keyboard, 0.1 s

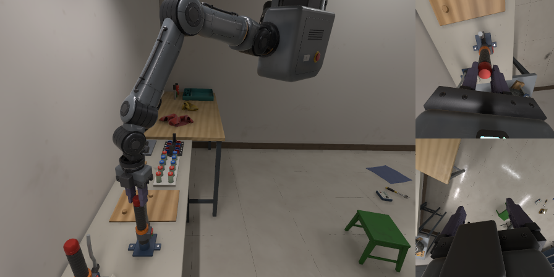R 399 136 1655, 0 100 0, 74 0 67, 94. L -203 479 516, 0 100 -1, 95 0 -32, 31. Base. Camera 1487, 1 45 89, 100 -3 0

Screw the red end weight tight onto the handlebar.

L> z13
